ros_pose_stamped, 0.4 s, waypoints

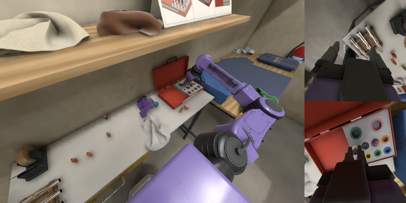R 429 -615 85, 33 -6 -94, -17 -99 0, 16. L 319 380 122, 0 0 -100, 64 -77 0, 94. Base. Head -38 48. Camera 112 -49 553, 53 -41 -74, -62 -79 0
right_pose: {position: {x: 0.4287, y: -0.6154, z: 0.0850}, orientation: {x: 0.982, y: -0.082, z: 0.171, w: 0.016}}
right_gripper: {position: 0.0162}
left_pose: {position: {x: 0.3190, y: 0.3795, z: 0.1215}, orientation: {x: 0.940, y: 0.341, z: -0.003, w: 0.001}}
left_gripper: {position: 0.0940}
base: {forward: 0.0000, left: 0.0000, turn_left: 0.000}
head: {pan: -0.665, tilt: 0.838}

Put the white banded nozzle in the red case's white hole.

right_pose: {position: {x: 0.4281, y: -0.6153, z: 0.0736}, orientation: {x: 0.982, y: -0.082, z: 0.172, w: 0.017}}
right_gripper: {position: 0.0002}
left_pose: {position: {x: 0.3190, y: 0.3800, z: 0.1214}, orientation: {x: 0.940, y: 0.341, z: -0.003, w: 0.001}}
